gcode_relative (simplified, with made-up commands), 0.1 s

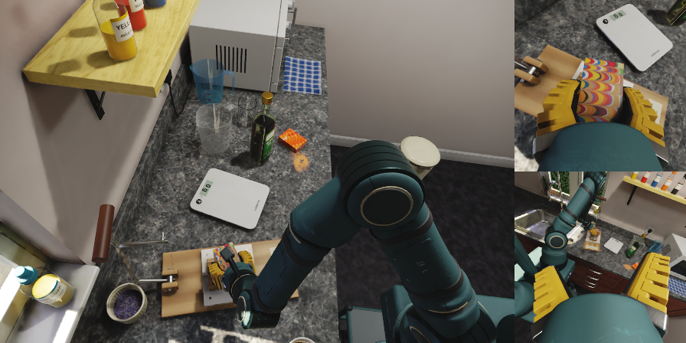R 348 -84 1442, -21 93 -31, 87 32 38, 87. L 176 608 1019, 63 38 -68, 52 -85 0, 52. Camera -76 570 1773, 59 0 -81, 10 -99 7

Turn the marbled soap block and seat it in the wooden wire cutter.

T2 G91 G1 X0.4 Y0.5 Z0.0 A0.0 B0.0 C4.2 S37.3
